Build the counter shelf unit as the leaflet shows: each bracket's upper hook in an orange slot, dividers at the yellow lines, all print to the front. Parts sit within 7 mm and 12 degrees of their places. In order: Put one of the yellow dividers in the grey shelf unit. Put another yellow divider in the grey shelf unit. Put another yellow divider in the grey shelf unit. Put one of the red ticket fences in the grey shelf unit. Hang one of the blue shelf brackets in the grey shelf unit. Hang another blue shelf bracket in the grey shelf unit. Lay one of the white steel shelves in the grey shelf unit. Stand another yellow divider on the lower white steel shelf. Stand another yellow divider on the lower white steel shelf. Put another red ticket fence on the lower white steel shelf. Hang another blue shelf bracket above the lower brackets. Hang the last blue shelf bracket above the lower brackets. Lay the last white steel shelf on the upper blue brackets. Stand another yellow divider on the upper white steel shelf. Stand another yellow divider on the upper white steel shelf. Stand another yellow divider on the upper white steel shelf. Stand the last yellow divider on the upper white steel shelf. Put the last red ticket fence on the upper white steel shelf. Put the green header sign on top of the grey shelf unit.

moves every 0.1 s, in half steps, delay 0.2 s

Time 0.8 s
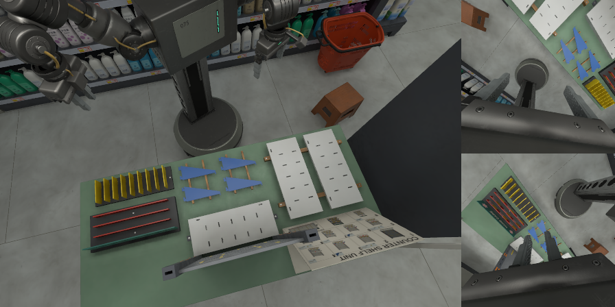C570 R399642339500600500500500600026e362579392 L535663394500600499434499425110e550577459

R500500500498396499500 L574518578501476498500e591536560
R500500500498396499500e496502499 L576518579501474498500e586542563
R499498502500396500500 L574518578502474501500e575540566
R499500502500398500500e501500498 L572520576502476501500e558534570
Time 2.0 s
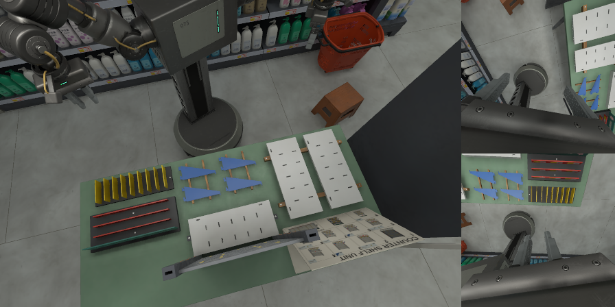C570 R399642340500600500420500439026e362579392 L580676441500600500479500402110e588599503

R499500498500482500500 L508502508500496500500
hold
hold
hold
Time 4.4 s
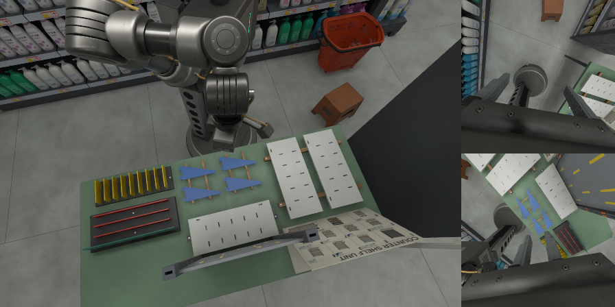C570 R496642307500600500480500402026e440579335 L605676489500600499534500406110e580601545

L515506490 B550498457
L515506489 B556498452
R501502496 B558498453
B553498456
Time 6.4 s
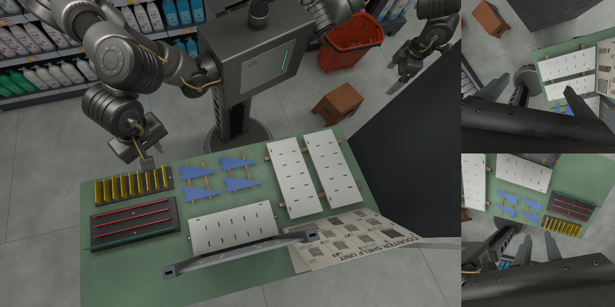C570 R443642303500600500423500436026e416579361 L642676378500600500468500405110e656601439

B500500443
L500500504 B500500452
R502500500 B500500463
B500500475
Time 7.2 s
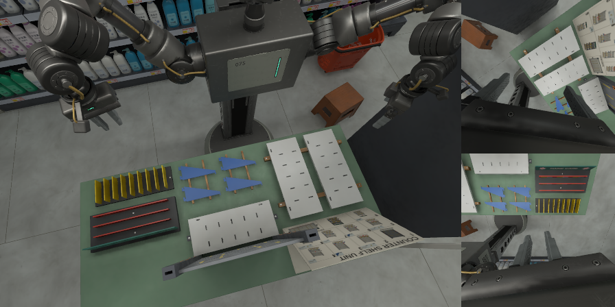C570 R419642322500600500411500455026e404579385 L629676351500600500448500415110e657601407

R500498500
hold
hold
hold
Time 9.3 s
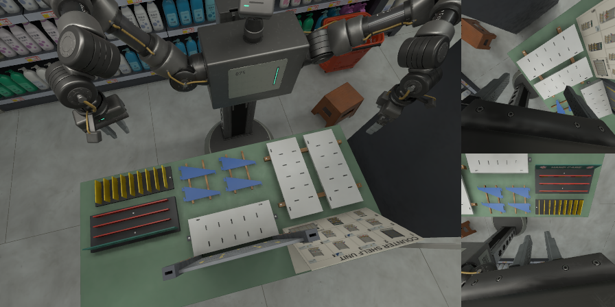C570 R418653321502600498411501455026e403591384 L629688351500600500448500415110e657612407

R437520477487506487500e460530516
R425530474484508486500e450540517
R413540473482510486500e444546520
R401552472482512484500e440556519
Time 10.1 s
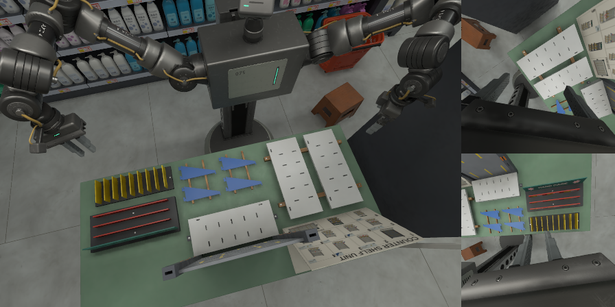C570 R383671310520595476406511466026e382610391 L629687351500600500448500415110e657612407

R391626481485514494500e444590500
R400634485490512497500
R410642487492510501500
R423644492494510505500
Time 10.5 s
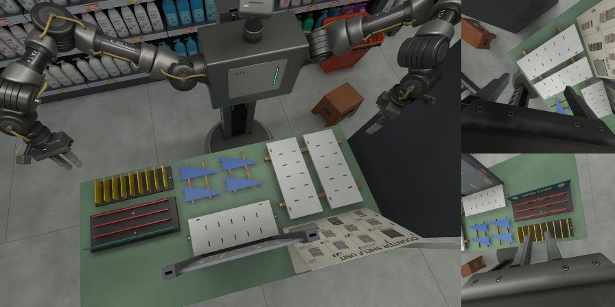C570 R361697306523591465405514474026e370628390 L629687351500600500448500415110e657612407

R435644495497508506500e470584483
R447634496499504508500e478576478
R455624497499502510500e483568476
R464612498501502512500e488560477
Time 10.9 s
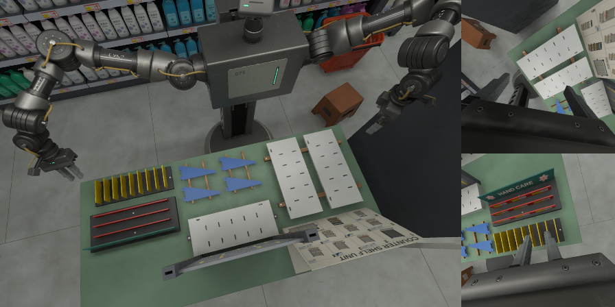C570 R347726305519590461403511478026e364645386 L629687351500600500448500415110e657613407

R472598499501500512500e491552477
R480582500503498512500e494546481
R484562500503498510500
R488544499501498508500
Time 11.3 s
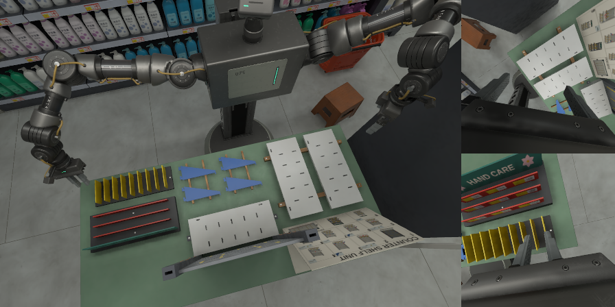C570 R340747305512592463403504478026e362657381 L629687351500600500448500415110e657613407

R492530501501500506500
R498514500
hold
hold
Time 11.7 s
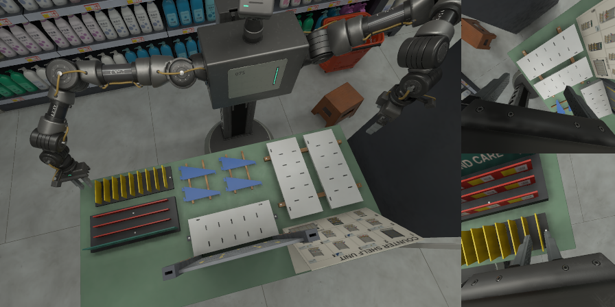C570 R339754304509593463403500477026e362660379 L629687351500600500448500415110e657612407

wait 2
R502520498
R502542498
R502564500500498502500
R502576500
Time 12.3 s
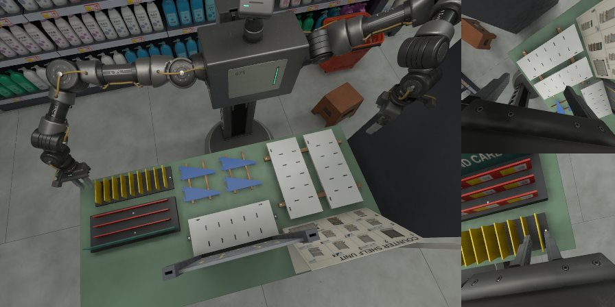C570 R339757304509593463403500477026e362661377 L629687351500600500448500415110e657612407

R502572500
R500564500500500500500
R500548500
R500534500
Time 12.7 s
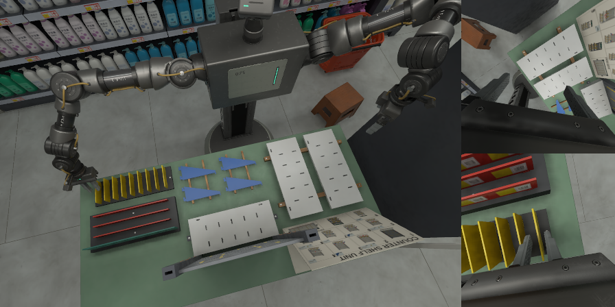C570 R339771304509593464403500476026e363668371 L629687351500600500448500415110e657612407

R500518502
R500506500
hold
R500500500500500500474
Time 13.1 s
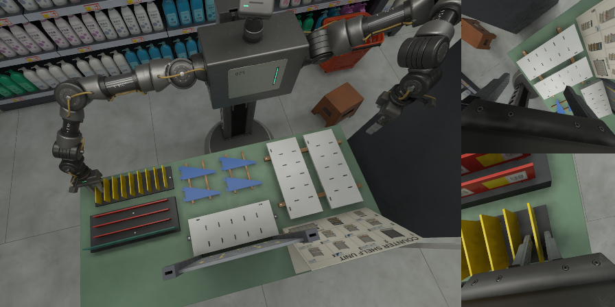C570 R339778304509593464403500476026e363671369 L629687351500600500448500415110e657612407

hold
hold
hold
hold
hold
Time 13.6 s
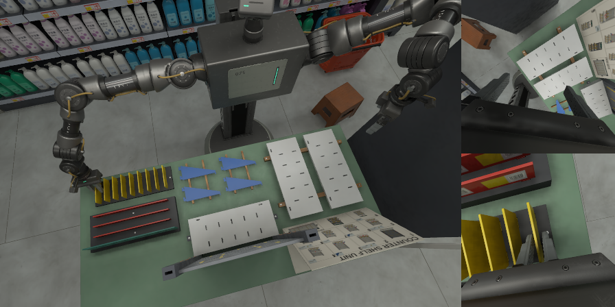C570 R339778304508593464403500476004e363671368 L629687351500600500448500415110e657612407

hold
hold
R504472500
R506444499
R512416499
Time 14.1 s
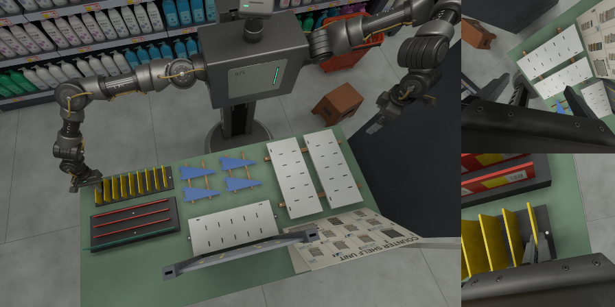C570 R339776304509593464403500476003e363670369 L629687351500600500448500415110e657612407

R522402498e495462545
R538400494500500498500
R555406488500498496500
R577420486502498496500
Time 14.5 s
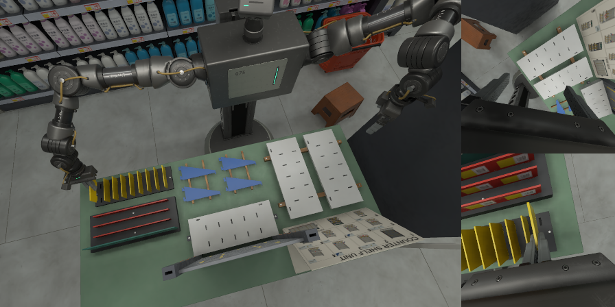C570 R344757303508593463403499477003e362661379 L629687351500600500448500415110e657612407

R593436482
R603458481502500496500
R611472480499498494500
R613486480499498494500
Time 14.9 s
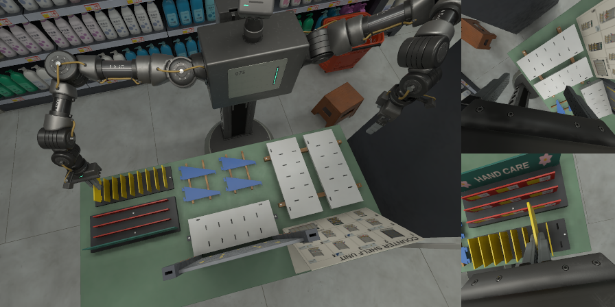C570 R362743300510593464403501476003e362656383 L629687351500600500448500415110e657612407

R613496480
R615504480502498496500e499528468
R615508480499498494500
R614512478
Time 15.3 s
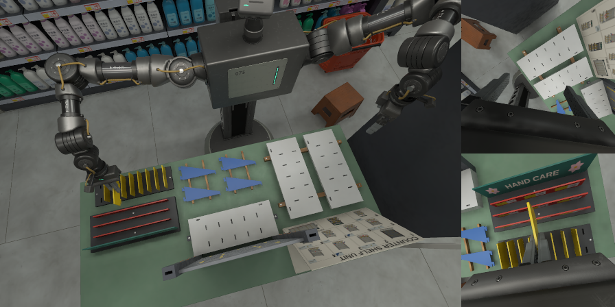C570 R385742296513592464403504475003e362659378 L629687351500600500448500415110e657612407

R611514480502500496500
R613518482502498496500
R613520480500498496500
R613520480500498496500
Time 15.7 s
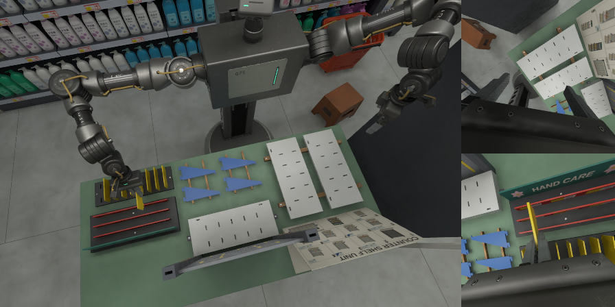C570 R409745292517592464404507474003e364667366 L629687351500600500448500415110e657612407

R611520480499498494500
R613520482
R611516482500498496500
R613512482500498496500e559544409
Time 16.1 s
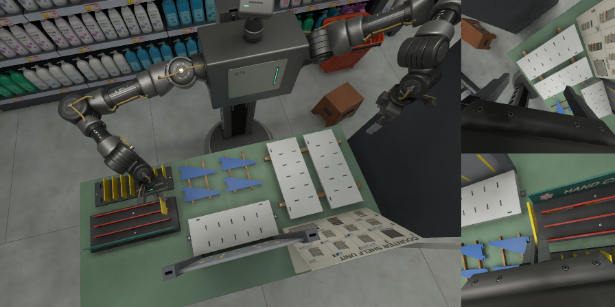C570 R432749288520591464404510473003e370678349 L629687351500600500448500415110e657612407

R611510480502498496500e569536408
R615506482e576532405
R615500484500498496500e581516411
R613492484e583488413
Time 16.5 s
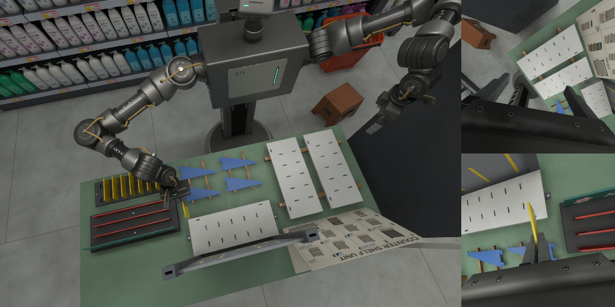C570 R456752284523591465405513472003e384687330 L629687351500600500448500415110e657612407

R611484482500498498500e591468414
R611480482500498502500e603452413
R611480482500500504500e616440417
R609484480501502506500e625430426
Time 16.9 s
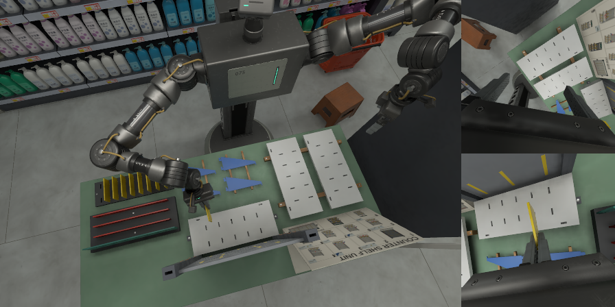C570 R480749280524590465405514471003e403682311 L629687351500600500448500415110e657612407

R608492478501502508500e634432437
R608500478501504508500e640454451 Le500498500
R606510479499504508500e641470463
R604520477499504510500e640482477
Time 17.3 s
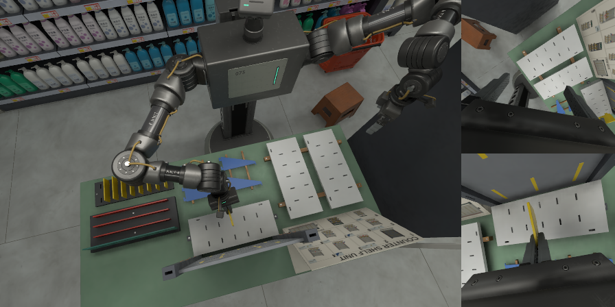C570 R503747275519592465404509473003e431669298 L629687351500600500448500415110e657612407

R602526475499504510500e637496487
R590542480499504508500
R575554484499504506500
R545558489498502504500
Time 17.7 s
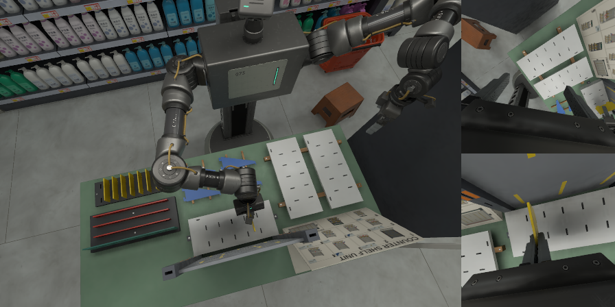C570 R524753270511593464403502476003e459668295 L629688351500600500448500415110e656612407

R516546496
R500528500500500500500
hold
hold
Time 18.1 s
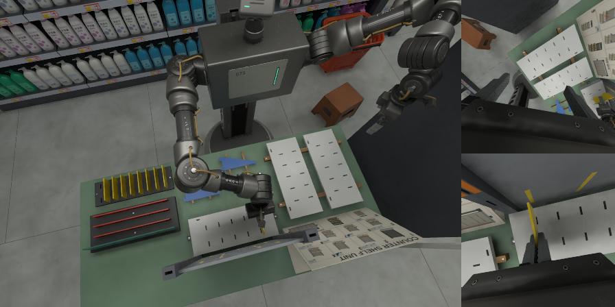C570 R530763269508593464403500477003e468675296 L629687351500600500448500415110e656612407

hold
R502520500
R502538500
R500546502
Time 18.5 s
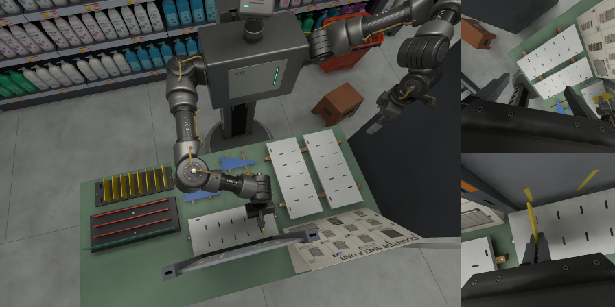C570 R530764269508593464403500477003e468676296 L629687351500600500448500415110e656612407

R500538500
R500530500
R500520500
R500512500
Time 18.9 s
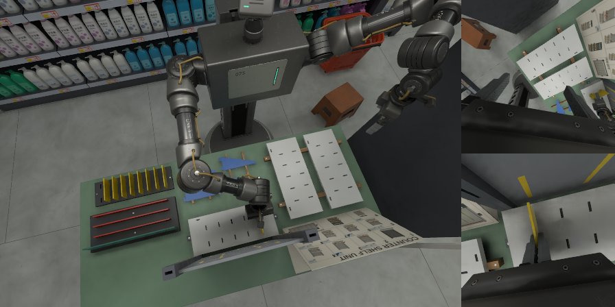C570 R530773269508593464403500477003e469682296 L629687351500600500448500415110e656613407

R500504500
hold
hold
R500504502500500500523
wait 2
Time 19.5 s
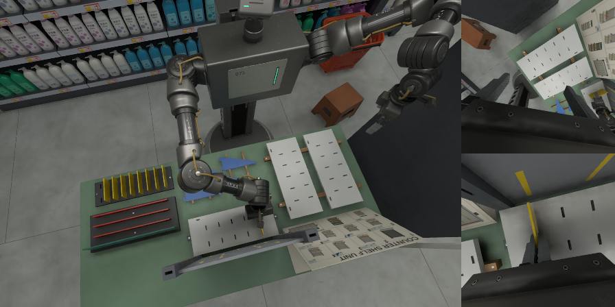C570 R530774269509593463403500477003e469683296 L629687351500600500448500415110e656613407

R500500498
hold
R500498500
R500484502
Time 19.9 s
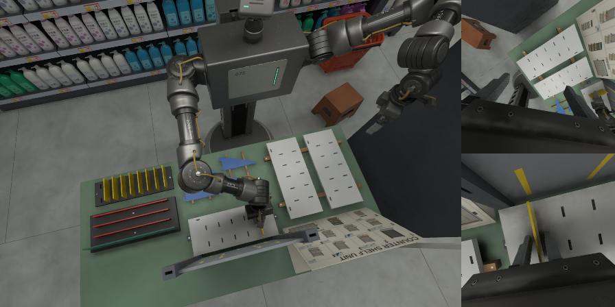C570 R530774269508593464403500477026e469683296 L629688351500600500448500415110e656613407

R498458500
R494434501
R486420503
R467418508e463438492
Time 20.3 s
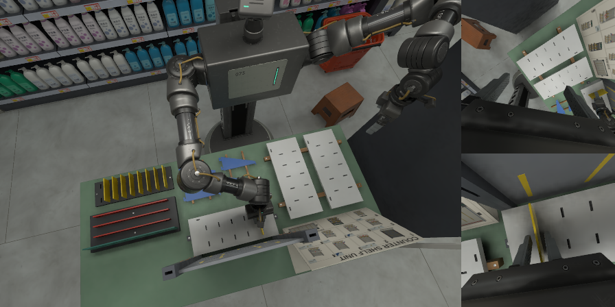C570 R530769269509593463403500477026e468678296 L629687351500600500448500415110e656612407

R435430513e437438495
R411446517e417434499
R398462521e406446504
R392472522e398466509
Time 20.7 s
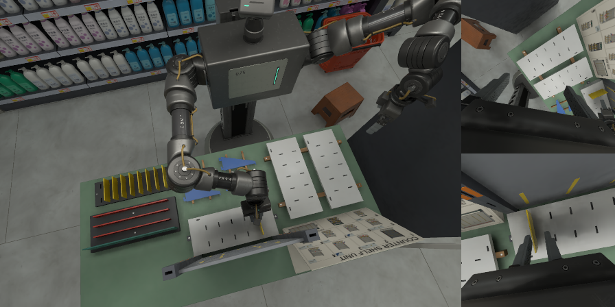C570 R521753271509593463403500477026e456665295 L629688351500600500448500415110e656612407

R390482522e391478516
R392484522e390486522
R390490524e392494528
R388490522e387498536
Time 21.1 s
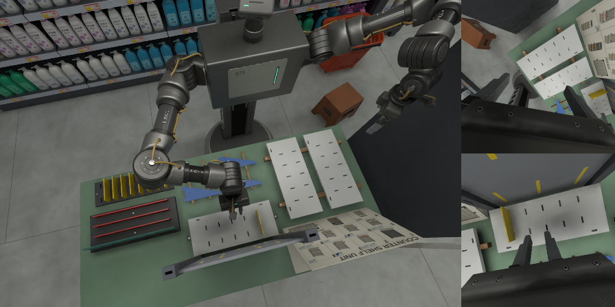C570 R498747275509593463403500477026e434660298 L629688351500600500448500415110e656612407

R390494522e386498546
R392496522
R390496522
R392496522
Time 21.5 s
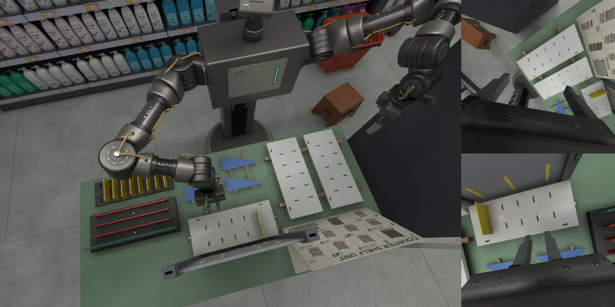C570 R475746280509593463403500477026e410660307 L629688351500600500448500415110e656613407

R390498522
R392500522
R392502522
R390504522
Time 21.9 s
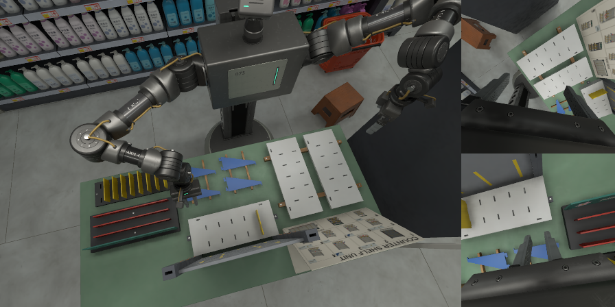C570 R452745285509593463403500477026e387663324 L629687351500600500448500415110e656612407

R390504522
R390506522
R392508524
R392508524
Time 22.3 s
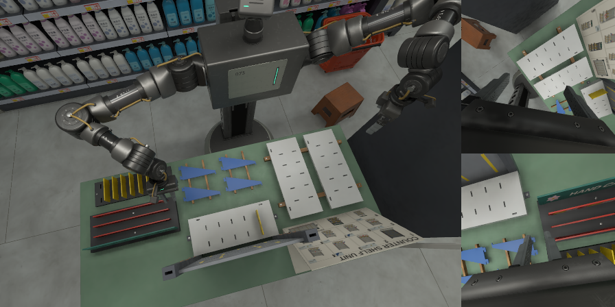C570 R429746289509593464403500477026e371668347 L629687351500600500448500415110e656612407

R392508522
R390510524
R394508523
R392510524e488518578
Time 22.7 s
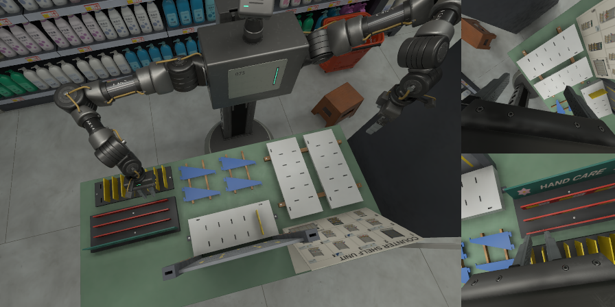C570 R406747294509593464403500477026e363673369 L629687351500600500448500415110e656612407

R392512522e493518565
R392516522e496514555
R392520524e497508547
R394524523e500508536
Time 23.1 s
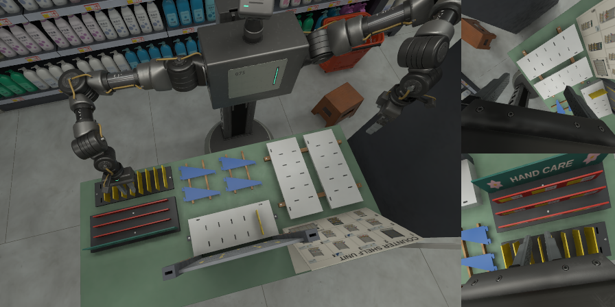C570 R384750299509593464403500477026e361676383 L629687351500600500448500415110e656612407

R396528521
R403538518
R414552519
R435552513
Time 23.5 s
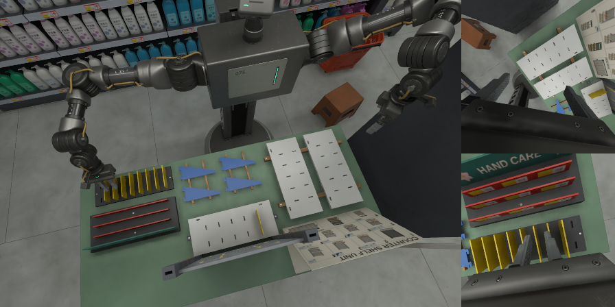C570 R361755304509593464403500477026e361677388 L629687351500600500448500415110e657612407

R459548510e501508490
R482532504
R494514501
hold
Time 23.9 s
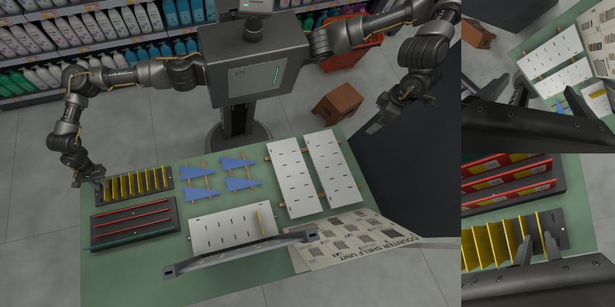C570 R349766306509593464403500477026e361678386 L629687351500600500448500415110e657612407

hold
hold
R502524500
R502548502
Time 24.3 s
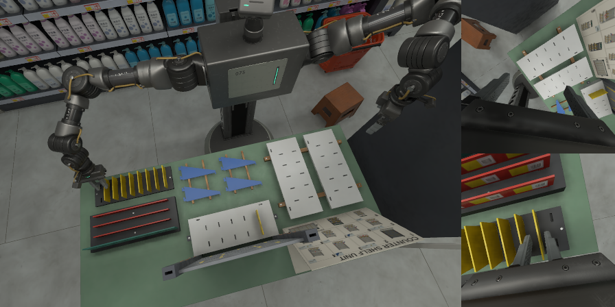C570 R349767306509593464403500477026e361678386 L629687351500600500448500415110e657612407

R500554500
R500544500 L500500500
R500526502
hold
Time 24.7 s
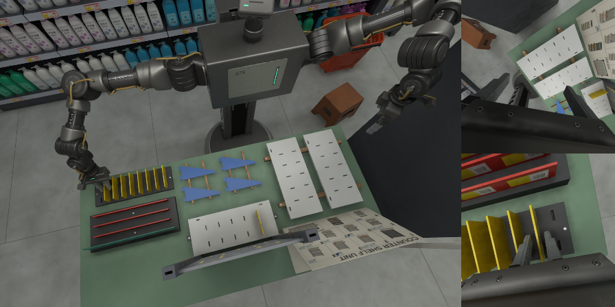C570 R349777306509593464403500477026e361678381 L629687351500600500448500415110e657612407

hold
R500498500500500500474
hold
hold
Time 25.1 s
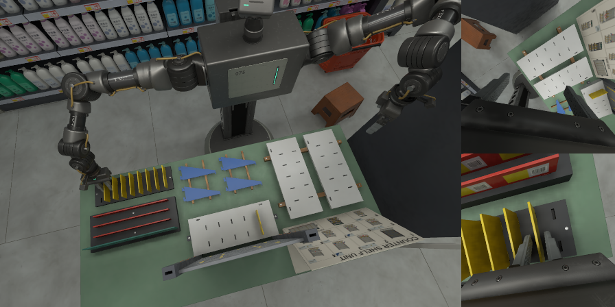C570 R349778307509593464403500477026e361678381 L629687351500600500448500415110e657612407

hold
hold
hold
hold
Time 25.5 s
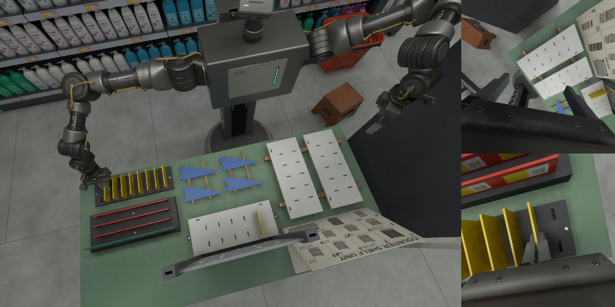C570 R349778307509593464403500477003e361678381 L629687351500600500448500415110e657612407

hold
R502474500
R506444497
R510416497
R518400496500500500500
R533396490e499494524
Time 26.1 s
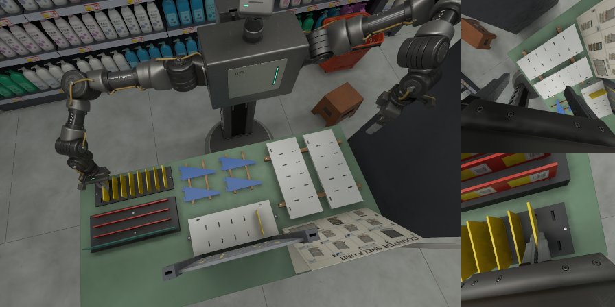C570 R350770306509593463403500477003e361677385 L629687351500600500448500415110e657612407

R549398485
R566414479
R584430475
R597450470
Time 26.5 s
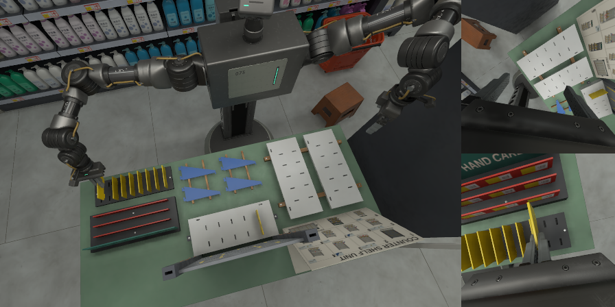C570 R357749304508593463403499477003e361675389 L629687351500600500448500415110e656612407

R605464467
R609482466e504498447
R611492466
R611500466
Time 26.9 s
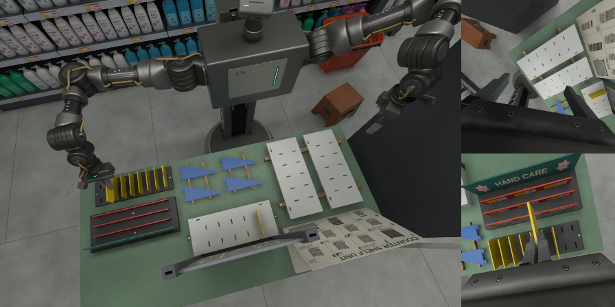C570 R378739298508593463403499477003e361673381 L629687351500600500448500415110e656612407

R611506466
R611510468
R611514468
R611516468
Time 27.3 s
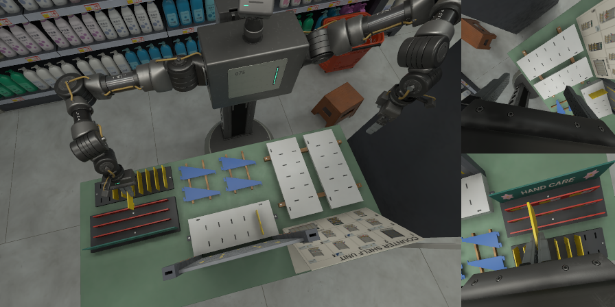C570 R401740291508593463403499477003e364671365 L629687351500600500448500415110e657612407

R611514468
R611510470
R609504470e561486397
R610500472e570480398
